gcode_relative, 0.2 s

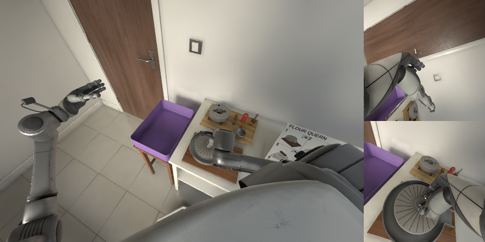R 405 -324 129, 9 22 -97, 60 -79 -13, 11, tips 16 32 133, 17 70 135, 7 48 67, -11 46 60. L 676 95 445, 0 -99 17, -96 5 29, 104, tips 9 10 133, 25 -112 135, 7 -113 135, -11 -113 131. Camera 123 -31 814, 56 -25 -79, -41 -91 0

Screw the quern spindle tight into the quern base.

T1 G91 G1 X0.1 Y-0.2 Z13.3 A0.0 B0.0 C0.0 S20.2
T1 M100 (thumb) -1.0 -8.3 0.4
T1 M100 (index) 0.2 8.8 0.5
T1 M100 (middle) 0.0 -1.1 4.5
T1 M100 (ring) 0.0 -1.9 3.7
